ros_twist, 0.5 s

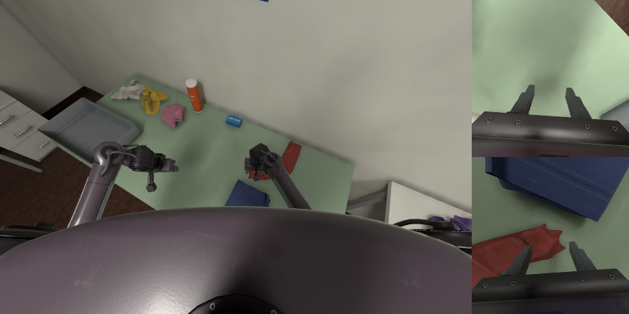R 444 -97 67, 0 0 -100, 2 100 0, 66. L 397 298 210, 26 0 -97, 0 100 0, 55. Base. Head 0 62. Camera 119 2 853, 47 0 -88, 0 -100 0

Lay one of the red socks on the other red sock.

right_twist: {linear: {x: 0.006, y: -0.006, z: -0.072}, angular: {x: -0.08, y: 0.01, z: 0.20}}
right_gripper: {position: 0.066}
left_twist: {linear: {x: 0.000, y: 0.000, z: 0.000}, angular: {x: 0.00, y: 0.00, z: 0.00}}
left_gripper: {position: 0.055}
cmd_vel: {linear: {x: 0.000, y: 0.000}, angular: {z: 0.000}}
head: {pan: 0.00, tilt: 0.00}
